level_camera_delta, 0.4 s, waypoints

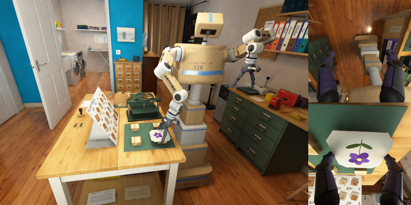R 68 612 820, -37 93 -6, 15 0 -99, 125, tips 0 -72 147, 0 70 147. L 602 281 940, 0 100 0, -98 0 -19, 126, tips 0 75 146, 0 -74 147. Base. Camera 1464, 2 41 91, 100 -5 0

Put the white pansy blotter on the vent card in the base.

R362455572501512500485t500513503i500483504 L499500500 B500500500
